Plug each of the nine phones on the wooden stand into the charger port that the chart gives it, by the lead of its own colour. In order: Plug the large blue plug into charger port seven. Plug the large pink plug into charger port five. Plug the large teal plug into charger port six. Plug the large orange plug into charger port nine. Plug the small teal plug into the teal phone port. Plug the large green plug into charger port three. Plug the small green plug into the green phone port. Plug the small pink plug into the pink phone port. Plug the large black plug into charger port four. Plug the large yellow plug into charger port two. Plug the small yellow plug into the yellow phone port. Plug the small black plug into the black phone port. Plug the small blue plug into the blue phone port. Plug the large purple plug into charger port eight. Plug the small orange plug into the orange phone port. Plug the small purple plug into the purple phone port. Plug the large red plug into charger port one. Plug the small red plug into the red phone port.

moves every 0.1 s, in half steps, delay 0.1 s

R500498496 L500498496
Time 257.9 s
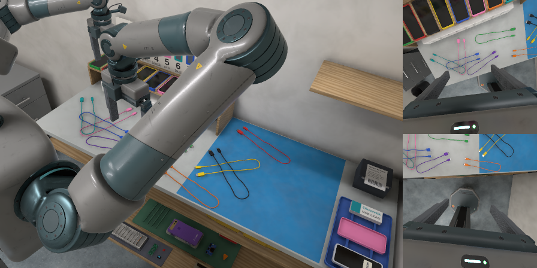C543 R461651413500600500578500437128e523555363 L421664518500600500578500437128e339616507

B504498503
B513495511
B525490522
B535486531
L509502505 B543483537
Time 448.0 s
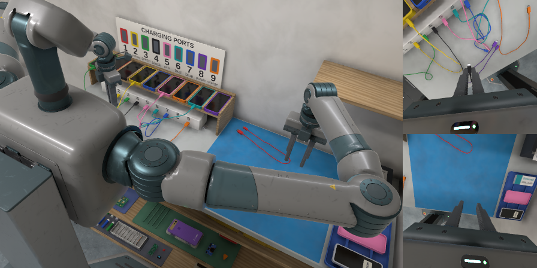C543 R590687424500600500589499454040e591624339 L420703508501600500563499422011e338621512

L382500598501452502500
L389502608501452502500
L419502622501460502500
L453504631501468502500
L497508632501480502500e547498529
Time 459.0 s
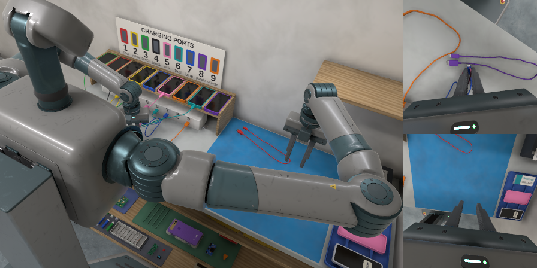C543 R590687424500600500589499454040e591624339 L444745495500600500401500483011e368645519

L496456500500496500500
L495412503500482500500
L492376506500466500500
L489354508500450500500
L487350509500440500500e471412501
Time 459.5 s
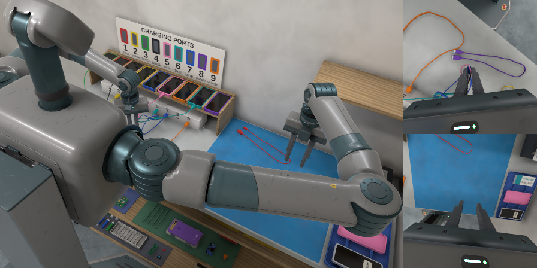C543 R590687424500600500589499454040e591624339 L443730496500600500404500471011e366639519

L484362513498424501500
L480382517498410501500
L474420520498400501500
L472454524499394503500
L470480525499392503500e474490493
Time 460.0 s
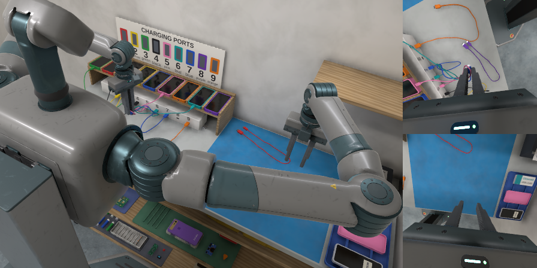C543 R590687424500600500589499454040e591624339 L439705499500600500440500420011e358624518

L470492525501392502500e474496493
L472498524500392500500e471500493
L472498524500392500500e471502493
L470498525500392500500e469502492
L471498527501392502500e474504493
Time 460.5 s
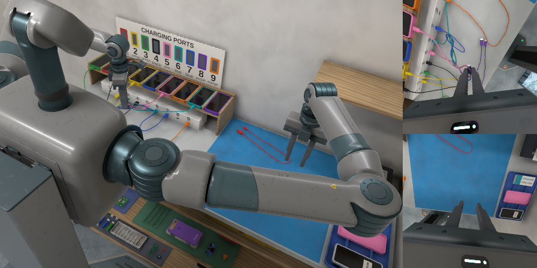C543 R590687424500600500589499454040e591624339 L434703505500600499517499401011e351623517

L474498532501392502500e474504493
L481500542501394502500e482502496
L499504566500408500500e503502501
L522506594500428500500
L541508612500454500500
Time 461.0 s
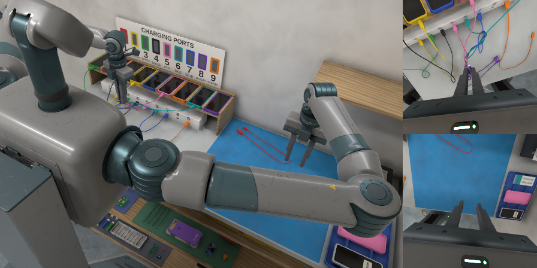C543 R590686424501600500589499454040e591624339 L431704515500600499580500440011e346623515

L552512617
L556512615
L558514610
L552522599504500498500e580516514
L544534583e574518511
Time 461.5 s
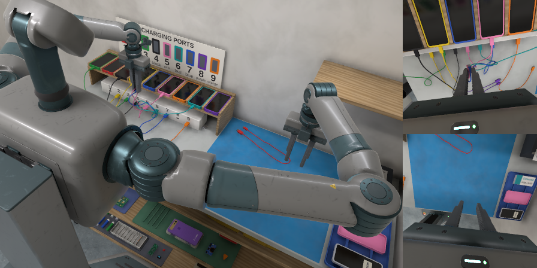C543 R590687424501600500589499454040e591624339 L443707540500600498588500453011e359626519

L529542559
L518542534
L506532515
L501518506
L499506503
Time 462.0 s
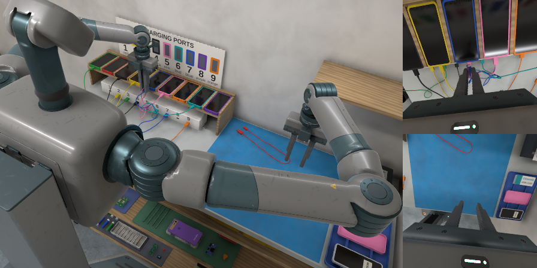C543 R590687424500600500589499454040e591624338 L448715550500600499588500453011e369630520

hold
hold
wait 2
L496498500
L496498505
L497498506
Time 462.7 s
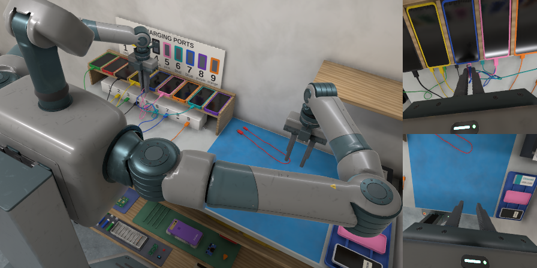C543 R590687424500600500589499454040e591624338 L448715551500600500588500453011e370630520

L499498507
L502498508503500501500
L504498507
L505500509
L506500511
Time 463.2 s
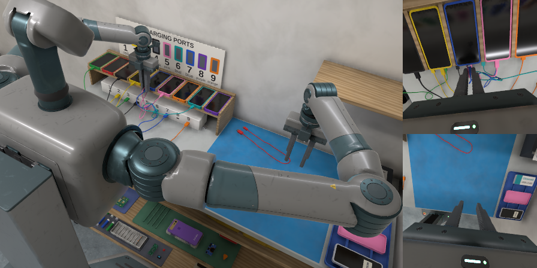C543 R590687424500600500589499454040e591624338 L449715552499600500588501453011e371631520

L505500513
L507500517
L508500519
L508500520
L508500520
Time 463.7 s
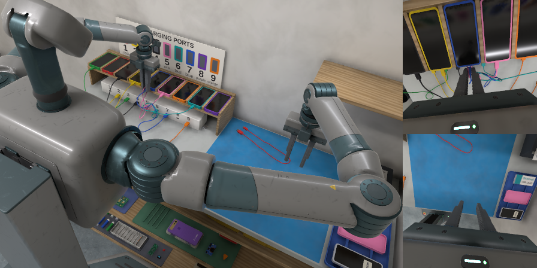C543 R590686423501600500589499454040e591624339 L449715553498600498588501453011e373631520

hold
hold
hold
L502500508
L498500501504500495512
hold
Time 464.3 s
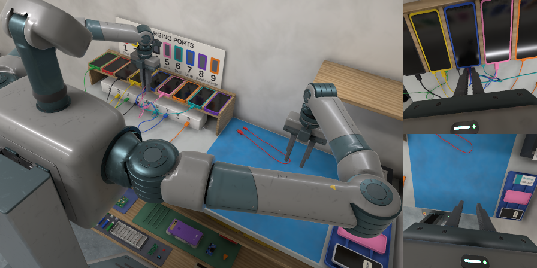C543 R590687423501600500589499454040e591624339 L449715553498600499588501453011e374631520

hold
hold
hold
hold
hold
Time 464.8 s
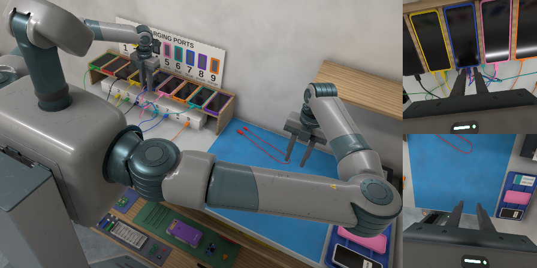C543 R590687424500600500589499454040e591624339 L450715553500600499588500453022e373631521

L498476501
L496454500
L492434489
Re502500508 L484426470e478458498
L474438430500508500500e459460495
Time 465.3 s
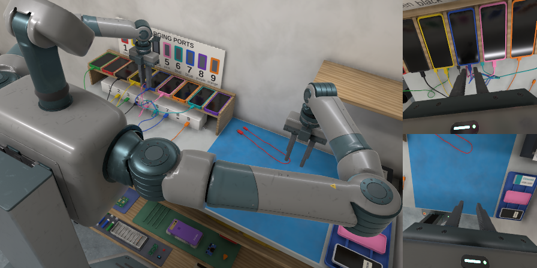C543 R590687424500600500589499454040e591624338 L449708553500600500588500453023e371628520

Re501500506 L467456393498520501505
L481480365498544501500
L502494357498566501505
L521506351498580501500
L530510351498586501504
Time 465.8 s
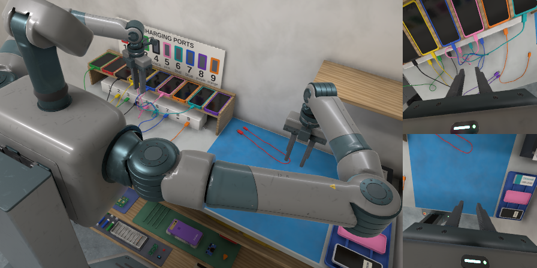C543 R590686424501600500589499454040e591624338 L446701529500600501572501431033e362622519

L534510349498590501500
L533512352497590499503
L529528363497582499500
L524550379497572499500
L514578416498550501500e556546502
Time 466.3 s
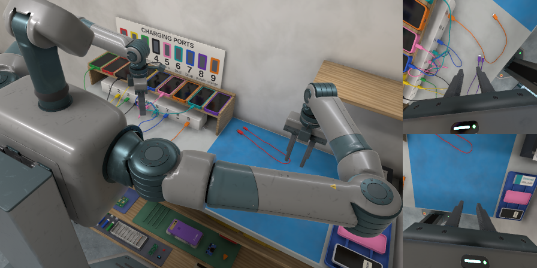C543 R590687424500600500589499454040e591624339 L454706495500600501511501401040e374625520

L508598451498528501500e537558501
L500608479497512499500e523564497
L498608492e509570495
L496592497
L496568497
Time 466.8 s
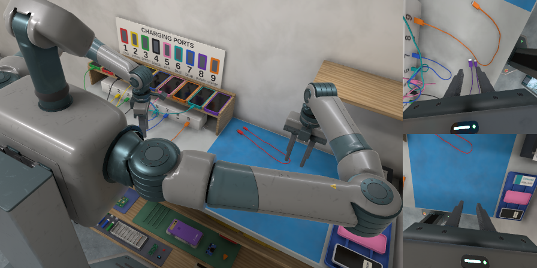C543 R590687424500600500589499454040e591624339 L455727489499600499498499400040e379636520

L497540499502500499500
L499520498
hold
L497502499
hold
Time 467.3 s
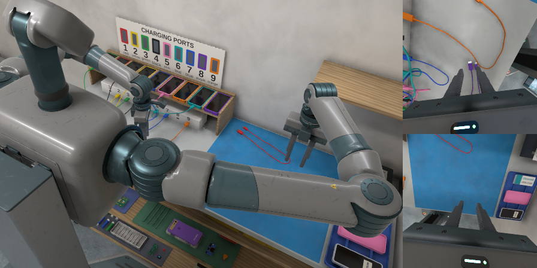C543 R590687424500600500589499454040e591624339 L455734489500600500498500400040e380642520

hold
hold
L496500497500500491497
L495502498500500482491
L490506498499500471500
L489508497499500464495
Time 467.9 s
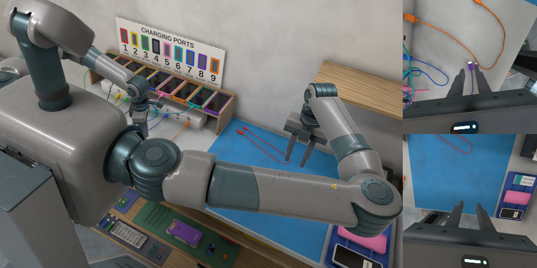C543 R590687424500600500589500454040e591624339 L455735489506600500498500400031e376643519

L487510498500500462500
L490508498499500460495
L490508498499500460500
L489508497499500460494
L489506497499500460500
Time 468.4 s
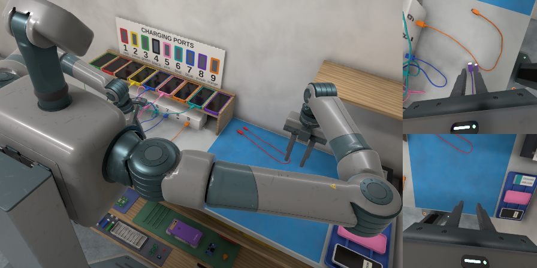C543 R590687424500600500589499454040e591624339 L453737489533594499498500400015e355650515

L487506498500500462497
L490512498500500466500
L490520498499500473500
L493528499
L495530498500500491500
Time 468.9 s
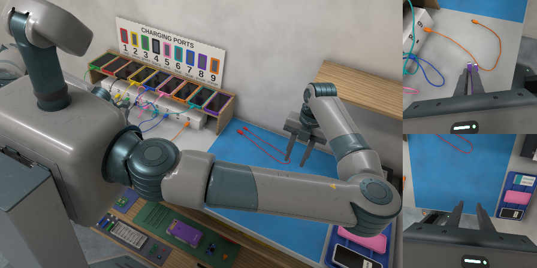C543 R590687424500600500589499454040e591624339 L451740489555583499498500400012e336656507

L499522498
L499512498499500498520
L499502498500500500500
hold
hold
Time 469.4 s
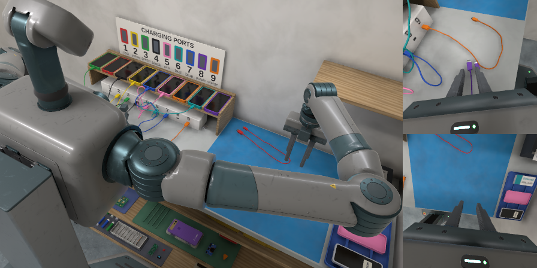C543 R590687424500600500589499454040e591624339 L451744488557582498498499400032e334659505

hold
L497500499500500500490
hold
hold
hold
